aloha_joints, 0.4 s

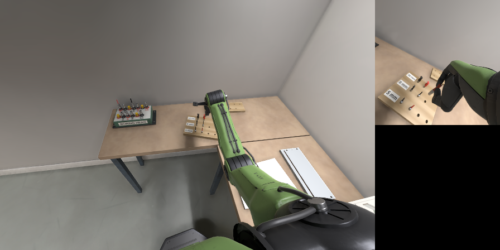R joints 33 14 80 -74 18, 662 -304 188, 7 -3 -100, 93 -37 8, 0, tips 18 36 106, 19 53 107, 6 44 66, -10 42 59. Torso joints 823. Base. Head -17 49. Camera 124 -24 755, 63 -19 -75, -30 -96 0
[0.581, 0.251, 1.396, -1.293, 0.318, 0.00, 0.018, 0.036, 0.106, 0.019, 0.053, 0.107, 0.006, 0.044, 0.066, -0.010, 0.042, 0.059, 0.823, 0.000, 0.000, 0.000, -0.300, 0.850]

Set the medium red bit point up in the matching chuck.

[0.705, 0.193, 1.237, -1.239, 0.224, 0.00, 0.018, 0.039, 0.105, 0.020, 0.051, 0.106, 0.006, 0.044, 0.066, -0.010, 0.042, 0.058, 0.823, 0.000, 0.000, 0.000, -0.297, 0.850]
